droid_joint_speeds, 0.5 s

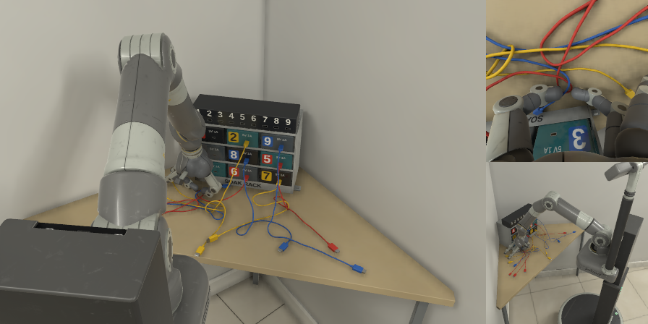R joints -9 59 -6 88 -2 28 -73, 707 40 7, 17 -4 -98, 38 92 3, 14, tips 0 -20 158, 30 125 157, 0 18 161, -30 125 157. Torso joints 812. Base. Camera -419 -239 955, 80 10 -59, 12 -99 -1

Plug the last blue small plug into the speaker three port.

[0.00, -0.01, 0.00, 0.00, 0.00, 0.00, 0.00, 1.00, 0.000, 0.009, 0.000, 0.000, 0.000, 0.000, 0.000, -0.015, 0.000, 0.000, 0.000, 0.000, 0.000, 0.000, 0.000, 0.000]
